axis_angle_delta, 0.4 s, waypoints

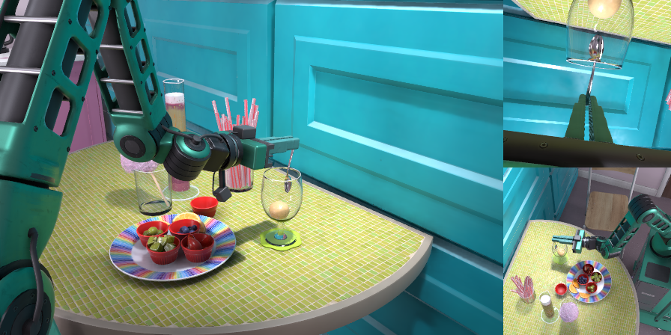R 888 187 235, 98 11 -14, -11 99 0, 7. Camera 274 -518 549, 54 75 -37, 81 -59 0

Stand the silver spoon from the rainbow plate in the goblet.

position: 0.0 0.0 -1.7; rotation: 0.08 -0.72 -0.69 0.2; gripper: 0.5
